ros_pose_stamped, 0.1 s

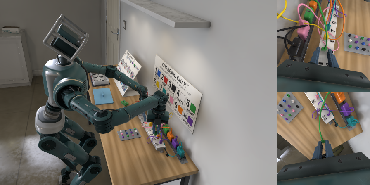R 463 -449 179, 0 -1 -100, 92 -38 0, 11. L 533 -161 41, 1 -67 -74, -100 -2 0, 26. Base. Camera 54 -1257 910, 30 82 -49, 95 -31 6
right_pose: {position: {x: 0.4629, y: -0.4494, z: 0.1789}, orientation: {x: 0.832, y: 0.555, z: -0.002, w: 0.002}}
right_gripper: {position: 0.0112}
left_pose: {position: {x: 0.5333, y: -0.1606, z: 0.0406}, orientation: {x: 0.665, y: -0.655, z: 0.257, w: 0.251}}
left_gripper: {position: 0.0257}
base: {forward: 0.0000, left: 0.0000, turn_left: 0.000}

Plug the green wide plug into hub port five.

right_pose: {position: {x: 0.4670, y: -0.4423, z: 0.1767}, orientation: {x: 0.830, y: 0.558, z: 0.004, w: -0.001}}
right_gripper: {position: 0.0000}
left_pose: {position: {x: 0.5324, y: -0.1573, z: 0.0472}, orientation: {x: 0.665, y: -0.655, z: 0.257, w: 0.251}}
base: {forward: 0.0000, left: -0.0001, turn_left: 0.000}
